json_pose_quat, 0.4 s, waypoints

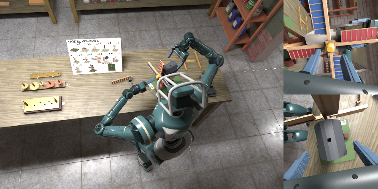R 343 -255 348, 1 32 -95, 100 -1 1, 102. L 342 -77 246, 1 -100 1, -34 1 94, 46. Base. Camera -197 485 1472, 35 -31 -88, -56 -83 7
{"right": {"position": [0.343, -0.255, 0.348], "rotation": [0.110, -0.701, -0.694, -0.117], "gripper": 0.102}, "left": {"position": [0.342, -0.077, 0.246], "rotation": [0.700, 0.693, -0.118, 0.125], "gripper": 0.046}, "base": [0.000, 0.000, 0.000]}

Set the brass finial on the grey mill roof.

{"right": {"position": [0.337, -0.275, 0.349], "rotation": [0.101, -0.726, -0.667, -0.132], "gripper": 0.062}}
